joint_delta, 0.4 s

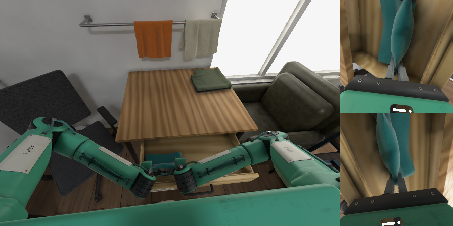R joints 48 31 -106 125 8 -92 14, 370 -77 742, 52 0 -85, 85 -1 52, 11. L joints 67 22 -126 125 17 -87 33, 368 73 741, 51 -1 -86, -86 2 -51, 11. Torso joints 654. Base. Head -6 49. Camera 131 -8 1443, 65 -7 -75, -10 -99 0

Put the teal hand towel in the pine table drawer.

R493503505487532523492495 L492502500486521530496495 T499 B500500500
